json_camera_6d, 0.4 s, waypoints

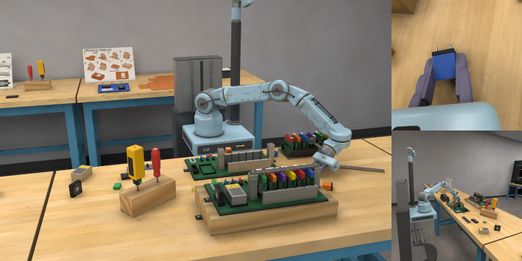R 456 164 1532, -69 70 -20, -51 -28 81, 27. Base. Camera 686, -2 -94 -33
{"arm": {"position": [0.456, 0.164, 1.532], "rotation": [-0.513, -0.659, -0.550, -0.514, -0.277, 0.812], "gripper": 0.027}, "base": [0.000, 0.000, 0.000]}

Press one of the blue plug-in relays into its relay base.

{"arm": {"position": [0.444, 0.119, 1.534], "rotation": [-0.582, -0.599, -0.551, -0.494, -0.278, 0.824], "gripper": 0.000}, "base": [0.000, 0.000, 0.000]}
